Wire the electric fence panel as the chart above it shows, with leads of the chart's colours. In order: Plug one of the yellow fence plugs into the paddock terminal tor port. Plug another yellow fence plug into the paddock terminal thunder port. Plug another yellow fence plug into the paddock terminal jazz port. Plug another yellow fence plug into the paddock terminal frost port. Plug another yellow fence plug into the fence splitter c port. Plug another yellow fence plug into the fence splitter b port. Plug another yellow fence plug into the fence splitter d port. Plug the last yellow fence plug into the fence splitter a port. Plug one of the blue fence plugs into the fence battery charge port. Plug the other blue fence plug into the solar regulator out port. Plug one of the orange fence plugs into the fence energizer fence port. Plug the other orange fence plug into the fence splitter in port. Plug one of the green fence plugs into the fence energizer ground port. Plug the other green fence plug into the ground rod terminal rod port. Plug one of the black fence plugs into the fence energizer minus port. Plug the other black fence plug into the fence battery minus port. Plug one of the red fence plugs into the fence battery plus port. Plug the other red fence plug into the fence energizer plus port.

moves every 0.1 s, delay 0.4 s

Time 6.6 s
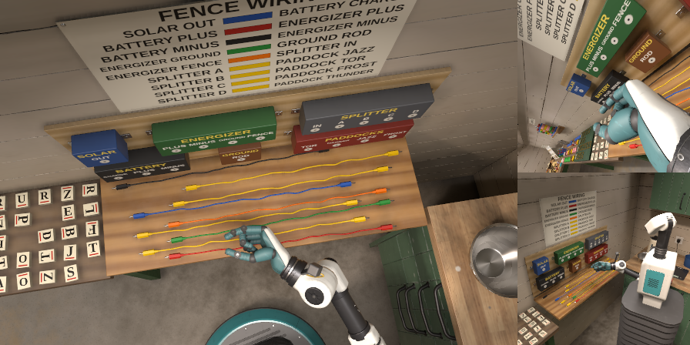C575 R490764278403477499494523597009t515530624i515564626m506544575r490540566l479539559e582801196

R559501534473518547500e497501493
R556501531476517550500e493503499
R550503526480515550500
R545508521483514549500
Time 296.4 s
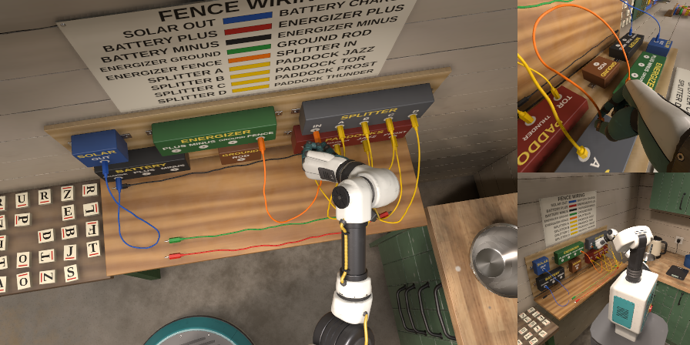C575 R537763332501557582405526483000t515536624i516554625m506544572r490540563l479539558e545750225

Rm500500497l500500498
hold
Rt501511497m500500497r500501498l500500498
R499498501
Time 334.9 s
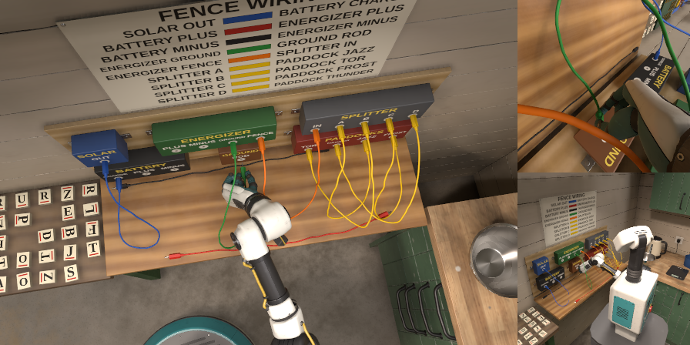C575 R491799324509553584408537486002t515536624i516561625m507545563r490543555l478542551e522786216

R498498503
R498498503
R499498503t500508498i502491497
Rt500510497i502489496
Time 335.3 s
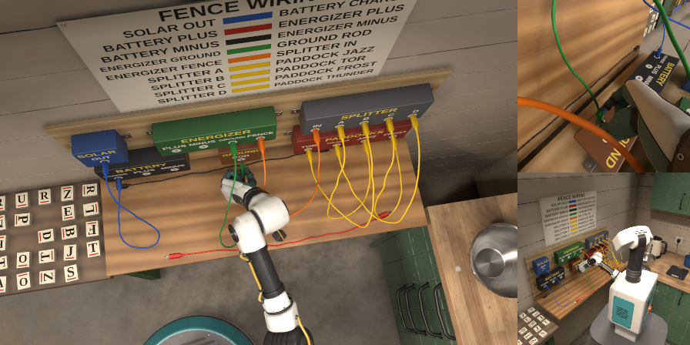C575 R491799326509554583409538486002t515536624i516560625m507545563r490543555l478542551e520786218

R499498502t500512496i502488496
Rt501515495i502487495
Rt501517494i502485495
Rt501518493i503483493
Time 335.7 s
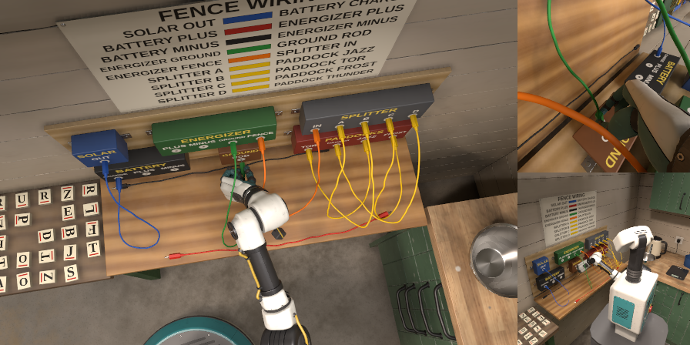C575 R491799327509554583409538486002t515536624i516560625m507545563r490543555l478542551e519786219

hold
hold
hold
hold
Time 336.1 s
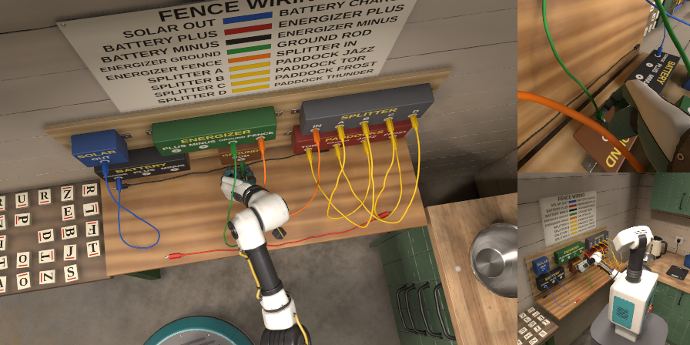C575 R491799327509554583409538486001t515537624i516559625m507545563r490543555l478542551e519786219

hold
R497498505
R497498509t502526488i503474488r500500501
R497499510t504529485i504471485
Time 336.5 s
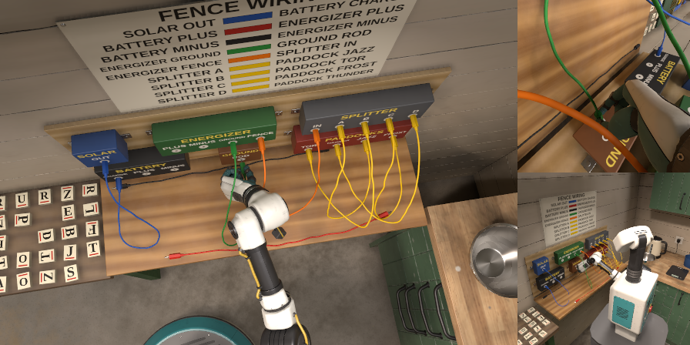C575 R491799327509554583409538486000t515537623i517559625m507545563r490543555l478542551e519786219

R498500509t504522489i503478488
R498499506t506524487i504476486r500500499
R499498503t502496504i498504503m500498511r500497510l501497509
R499497501t502497504
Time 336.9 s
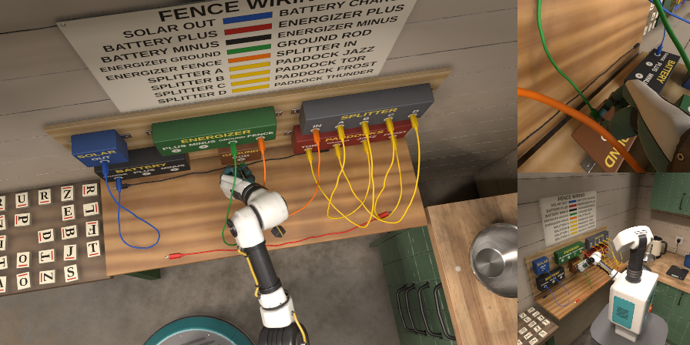C575 R490798329509554584409538486000t514544621i518552622m507545563r490543556l478542551e516786221

Rt502498503i499502502
Ri500496500
hold
R499499500t501502499i501493498
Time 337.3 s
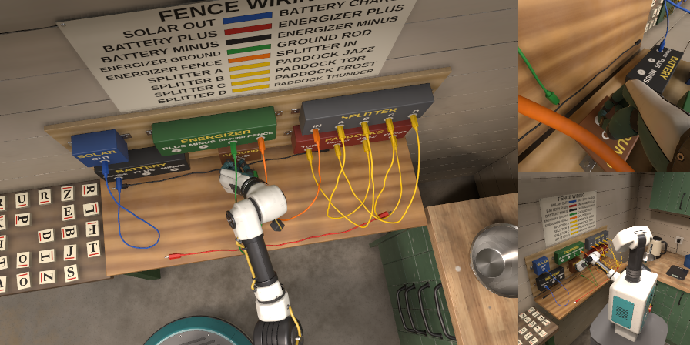C575 R490799332509554583408538486000t514544622i517555625m507543568r490541561l479540555e514785223

Rt502517493i503481492m500500498r500500498l500501498
Rt503524489i505476488m500500497r500500497l501500497
Rt502518493i503483492m500500497
Rt502512496i502489496m500500497r500500497l500500498
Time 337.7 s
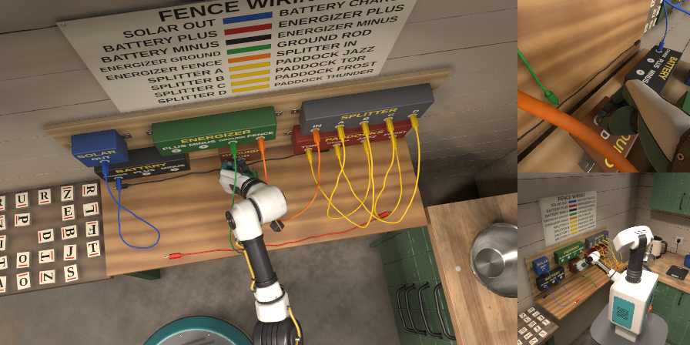C575 R490799332509554583408538486000t515543624i516555626m507543574r490540566l479539560e514785223

Rt501506498i500494498
Rt501504499i497495498r500501498l500501499
Rt500502499i499497499m500500499l500501499
Rr500501499
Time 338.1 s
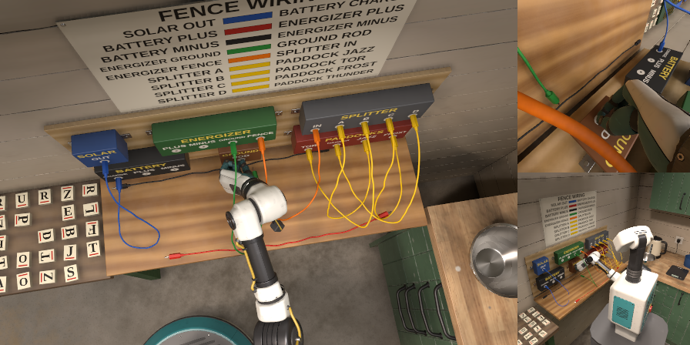C575 R490799332509554584409538486000t515545624i521552625m507543570r490540563l479539557e514785223

hold
R500499498500501500500t500501499i501497499
R500501490501503502500t500495500i500503500m500500501r500499501l501499501
R500505483501506504500t500485500i499512500m500500504r500500502l501499503
R499512481502511506500t500481500i498516500m500500505r500501503l500499504
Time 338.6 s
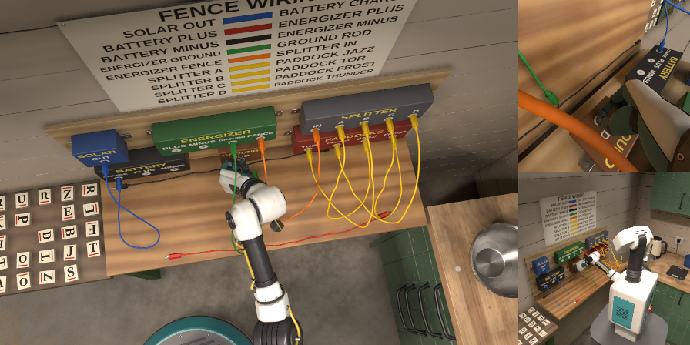C575 R490799332509554583409538486000t515544624i517555626m507543569r490541561l478540555e514785223

R499518484503515509500r500500502l500499502
R500521488503516510500t500491500i499507500r500500502l500500502
R502520492503516510500
R505519496503515511500r500499501
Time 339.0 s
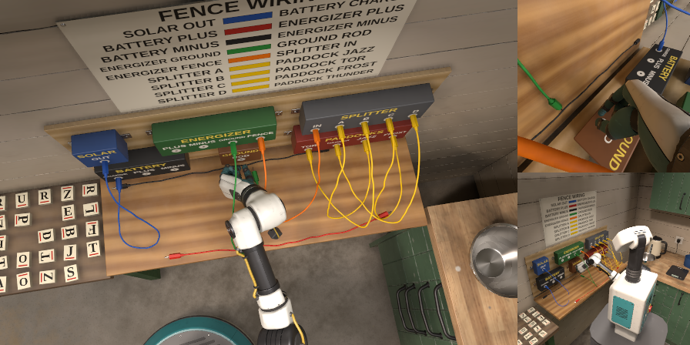C575 R490803326516554583405531498012t515528624i516567626m507543573r490542563l479539558e518789216

R510516501504513513500t500500501r500499501
R518511510504510515500
R521507515504507515500
R514502510502504509500
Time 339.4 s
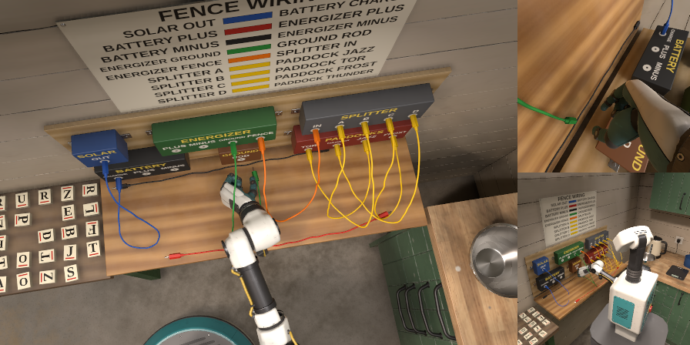C575 R492811323525554580403518518019t515523624i515571626m507543574r490541565l479539560e517794206

R504499503501502503500
hold
hold
hold
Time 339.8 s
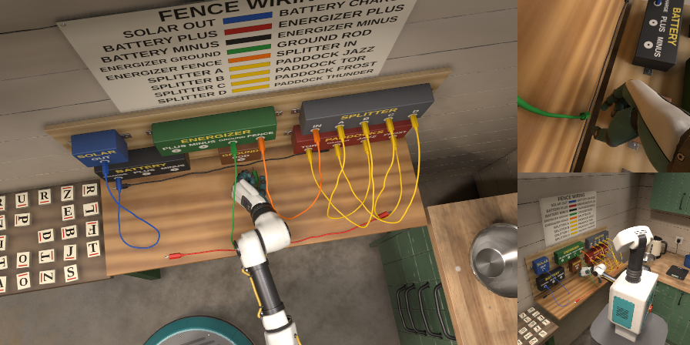C575 R499815328524555580404498529019t515523625i515571626m507543574r490540566l479539560e521792205

hold
hold
hold
hold
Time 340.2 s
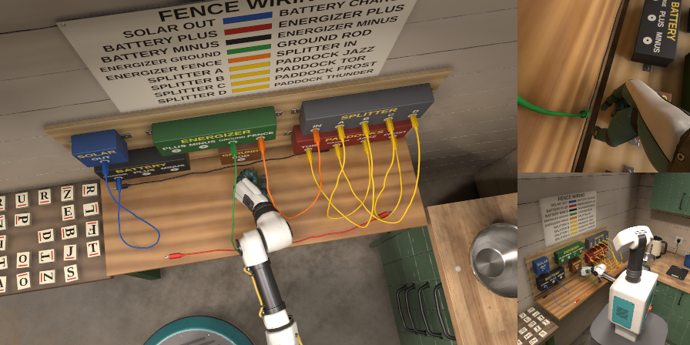C575 R499815328524555580405498530019t515523625i515571626m507543574r490540566l479539560e521792205

R499504499
R499510499
R499513499
R499510499
R501506500
R502503500
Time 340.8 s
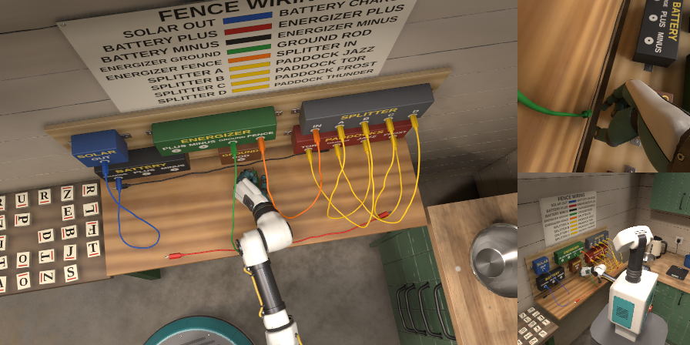C575 R499817328524555580405498530019t515523625i515571626m507543574r490540566l479539560e520793205

R502505500
R500508499
R499505499
Rt502501500
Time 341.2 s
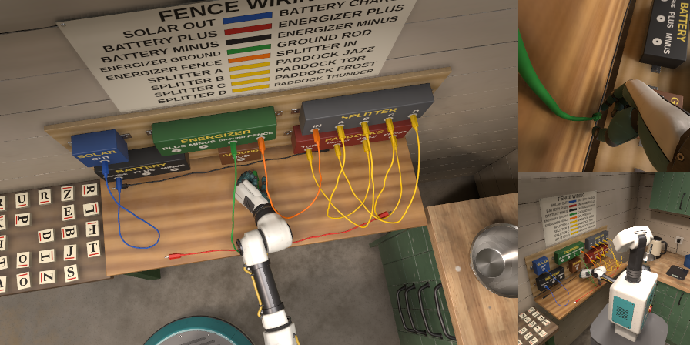C575 R500821328524555580405498530019t515523625i515571626m507543574r490540566l479539560e519793205

R499503499
Rt503507500i501494500
hold
Rt502507500i500493500
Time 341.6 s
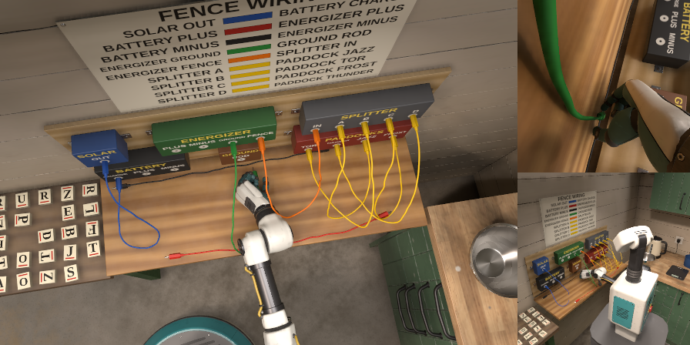C575 R500822328524554580405498530019t513523625i515570626m507543574r490540566l479539560e519794205

Rt502506499i501491499
Rt502506499i501491499
Rt502506500i501490499
Ri501491499
Rt501504500i501490499
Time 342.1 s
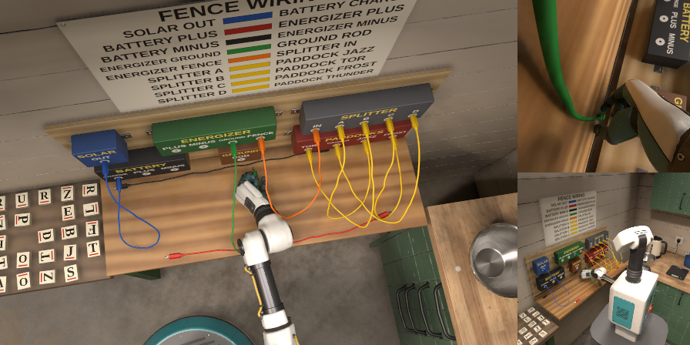C575 R500822328524554581404498530013t513528625i514568626m507543574r490540566l479539560e519794205

Rt502506500i502490499
Rt502504500i502489499
Rt502505498i502489497
Rt502512495i503482493m500500498r500500498l500500498
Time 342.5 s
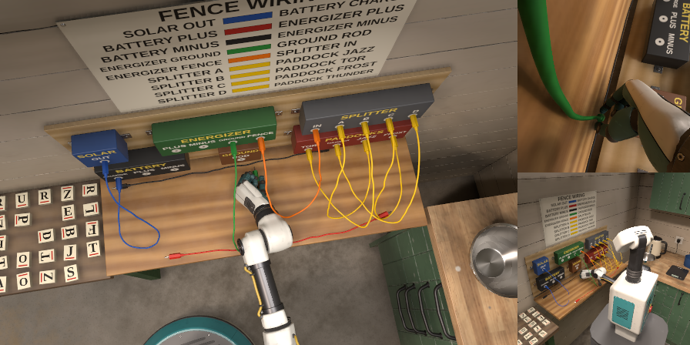C575 R499822328523554581404497529006t513533625i515564627m507543574r490540566l479539560e519794205

Rt503520492i504476490m500500497r500500497
Ri505476490m500500497l501500497
Rm500500497r500500497
Rm500500497r500500497l501501497
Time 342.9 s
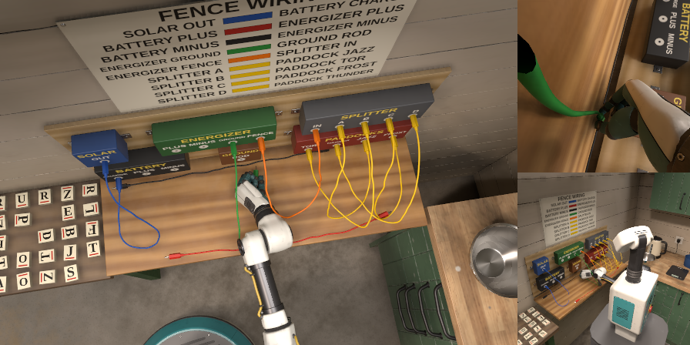C575 R499822328523554581404497529003t514535625i515561627m507543574r490540566l479539560e519794205

Rm500500497
Rm500500497r500500497l500500498
Rm500500497l500500498
Rm500500497r500501497l500500498
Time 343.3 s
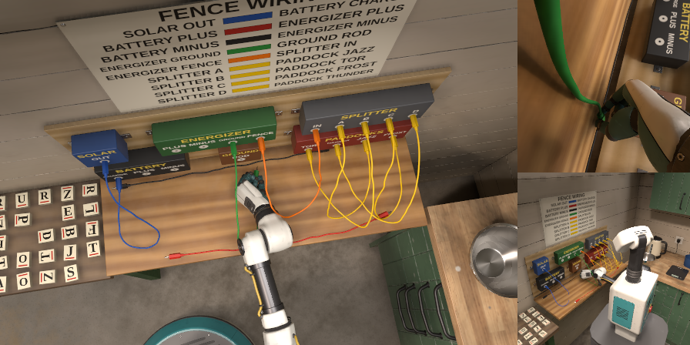C575 R499822328523554581404497529000t514537624i515560626m507544570r490540562l479539557e519794205

R501501498
R501499499m500500497l500501498
R500496499
R499492498m500501498r499501499
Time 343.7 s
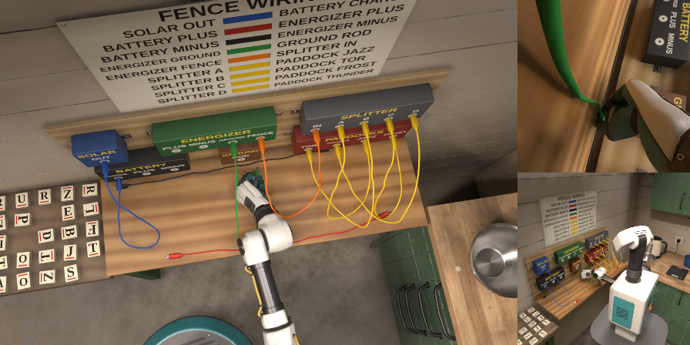C575 R499822328523554581404497529000t515537624i515560627m507544566r491540558l479540553e519794205

R495486493t501515495i504480492l500501499
R490481487500499498500t500509497i502486495r499501499
R485481483501497494500t500507498i501488496r500501499
R482483482501494490500
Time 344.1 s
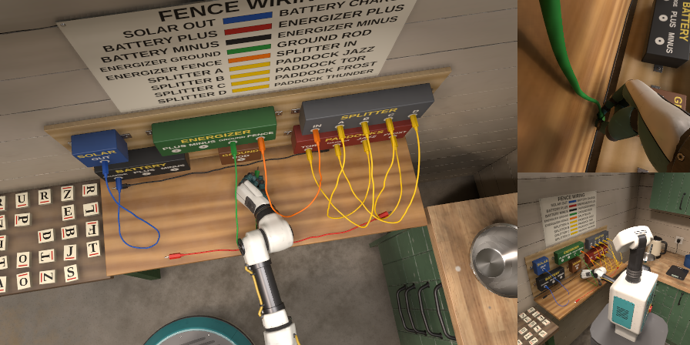C575 R500822328524555580405498530000t515537624i516559626m507544563r491541557l479541552e519793205

R482483485501491489500
R486480490500489488500t500509497r500501500
R492476497499487488500
R497473503498485489500t500511497i502488496
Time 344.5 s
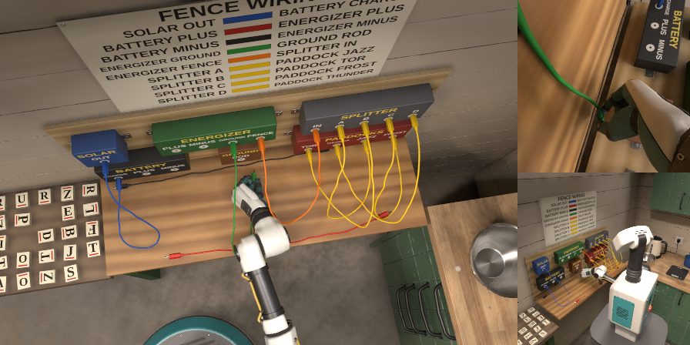C575 R496815323524553581404503527002t515535624i516559626m507545563r490542556l478542551e520795201

R501473509497486490500
R502476512497488492500t500509497
R500484509498492496500
R499493503
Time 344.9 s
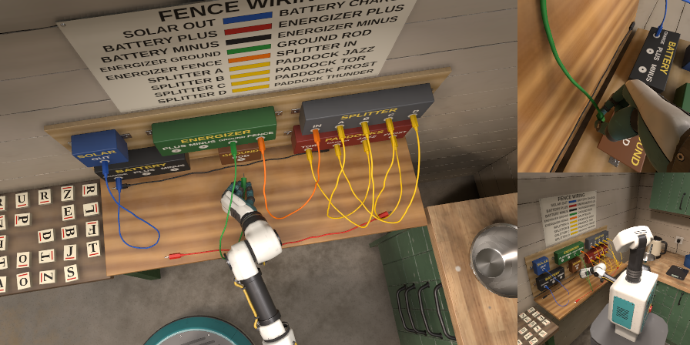C575 R491807320519549585403520510002t515535624i516559626m507545563r490543556l478542551e523792204

Ri502489496
hold
hold
hold
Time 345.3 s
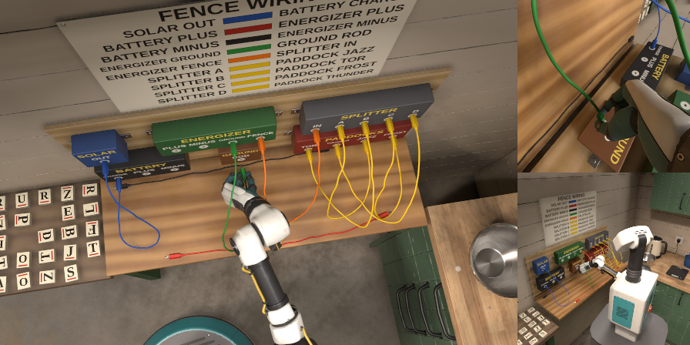C575 R491799324511550586404529495002t515535624i516559626m507545563r490543556l478542551e525787212

hold
hold
hold
hold
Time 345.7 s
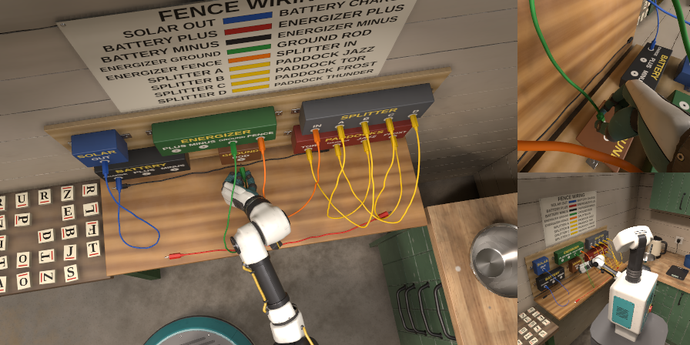C575 R491799324511550586404529495002t515535624i516559626m507545563r490543556l478542551e525787211

hold
hold
hold
R498498501501505500500
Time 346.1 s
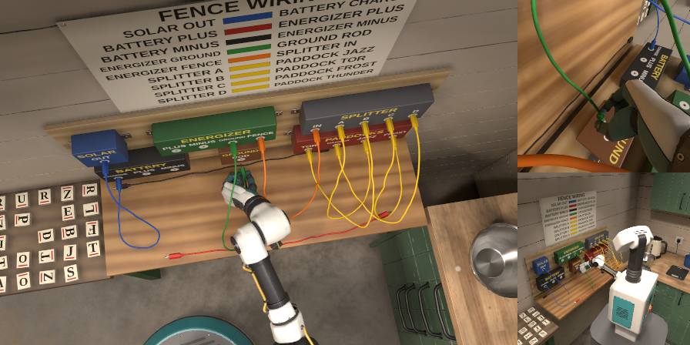C575 R491799324511551586404529495002t515535624i516559626m507545563r490543556l478542551e525787211

R498498502501509500500
R497498503
R498498504
R498498504
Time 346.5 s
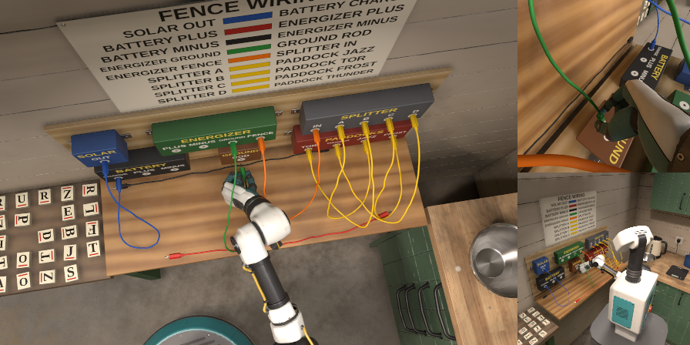C575 R491799324511550586404529496002t515535624i516559626m507545563r490543556l478542551e524788211

R499499504
R499498503
R498498503
R498498503
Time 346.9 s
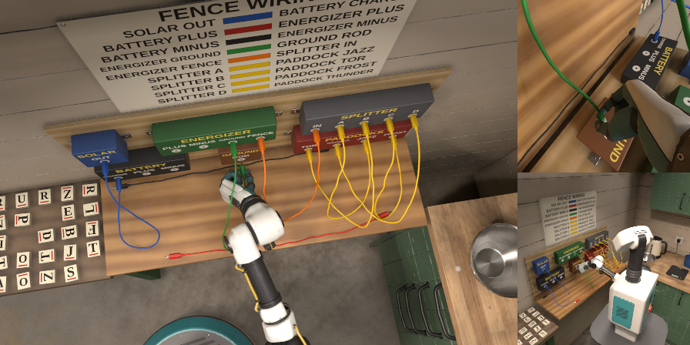C575 R491799326518550585404529503002t515535624i516559626m507545563r490543556l478542551e520789212

R498498503
R499498502t501511497i501489497
Rt502513496i502487496
Rt502515495i502485495
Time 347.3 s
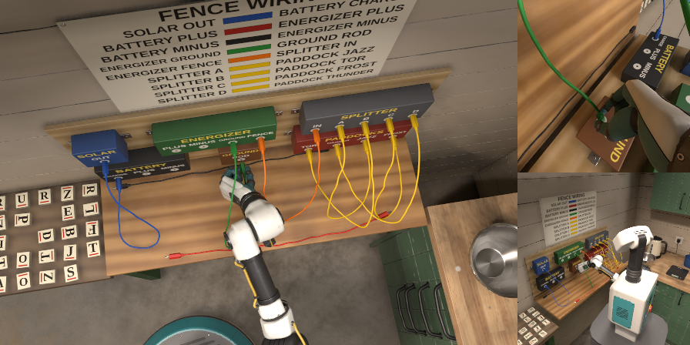C575 R491799327518550585404528503002t514535624i516558626m507545563r490543556l478542551e518789214

Rt502517495i502483494
Rt502519494i502482493
Rt503521493i504480492
Rt503521492
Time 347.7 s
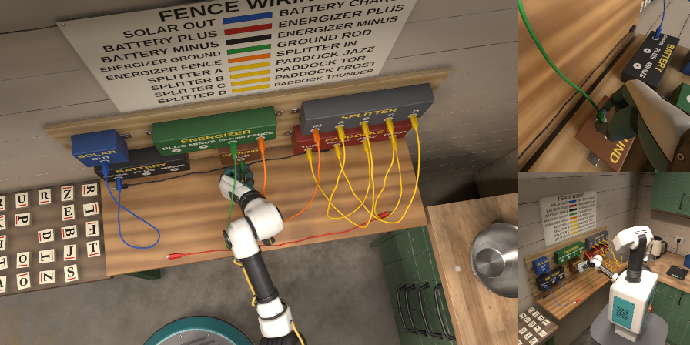C575 R490799328517550585404529503002t514535624i516558626m507545563r490543556l478542551e518789214

hold
Ri498479491
hold
Rt504518493i495479490
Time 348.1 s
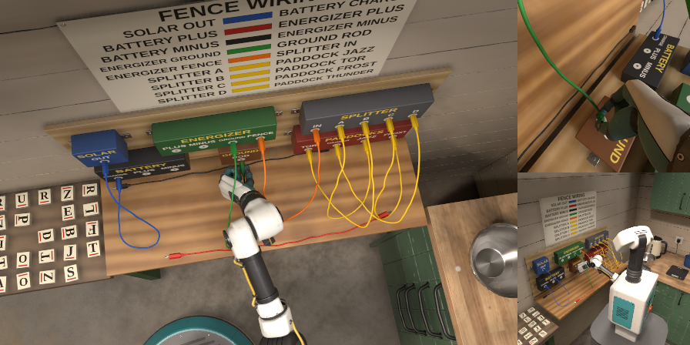C575 R491799328518550585404529503000t515536624i522558626m507545563r490543556l478542551e518789214

hold
R497500500500500500500t508517494i495479490
Rt511520493i502482493
Ri503484494
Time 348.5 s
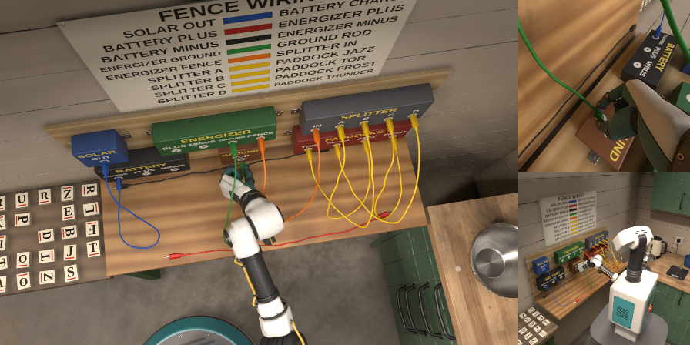C575 R491799328518549585404529503000t513538623i528555626m507545563r490543556l478542551e518789214

hold
Rt507523491
hold
hold
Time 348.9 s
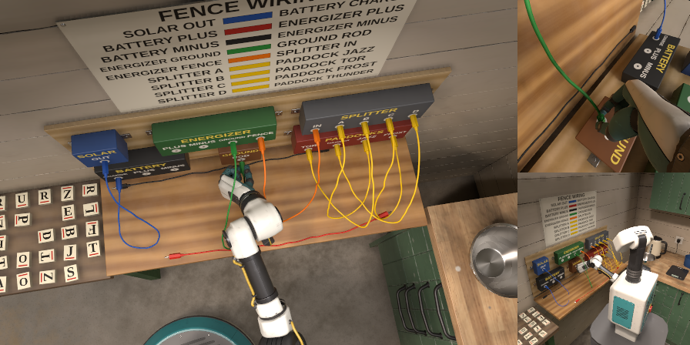C575 R490800328518550585404528503001t514534624i516556625m507545563r490543556l478542551e517790214

hold
hold
hold
hold
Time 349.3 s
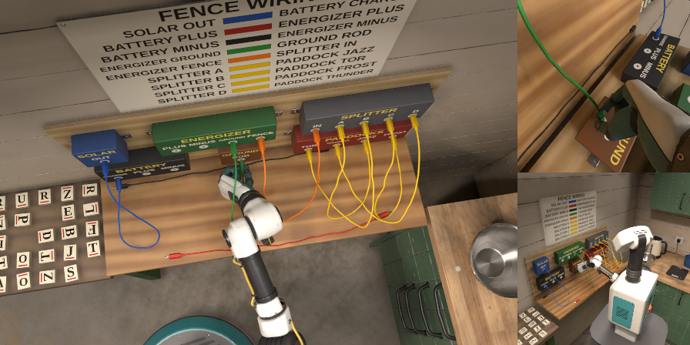C575 R490800328517550585404528503001t515535624i517557626m507545563r490543556l478542551e517790214

hold
hold
hold
hold
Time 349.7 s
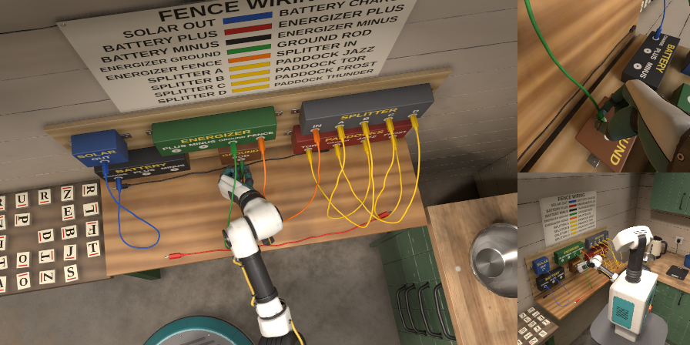C575 R490800328517550585404528503001t515535624i517557626m507545563r490543556l478542551e517790214

R501497504t507526489i503478490
R500497508t508536481i506467482
R499496510t508537480i506466481
R499496512
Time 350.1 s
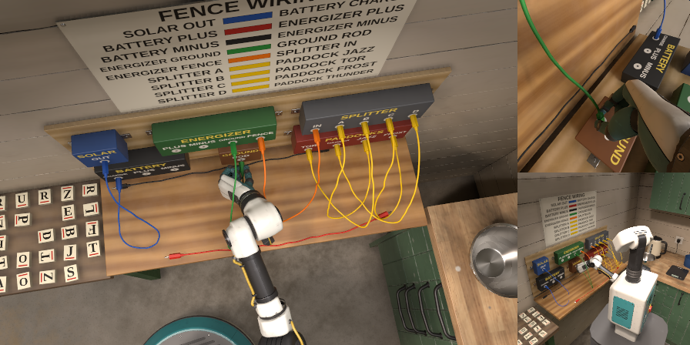C575 R490800328517550585404528503001t515535624i517557626m507545563r490543556l478542551e517790214

R499496513t504536481i506465479
R500497513
R500498511
hold
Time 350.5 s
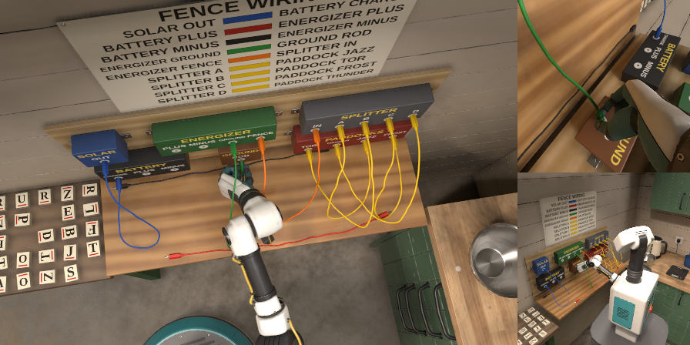C575 R490799329517551584404528503000t516536624i517557626m507545563r490543556l478542551e515789216

hold
hold
hold
hold
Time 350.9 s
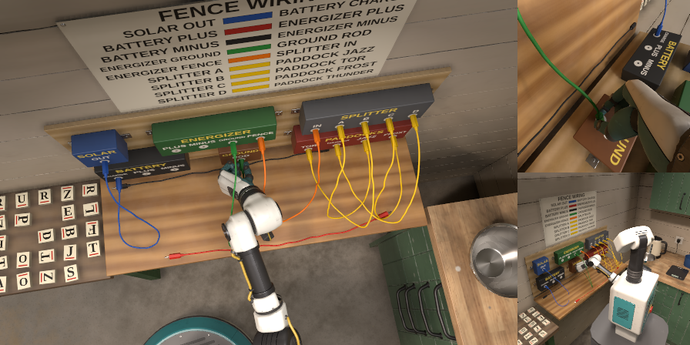C575 R490799331517551584404528503001t516535624i517556625m507545563r490543556l478542551e514789217

hold
hold
hold
R500498505t504534484i506468482
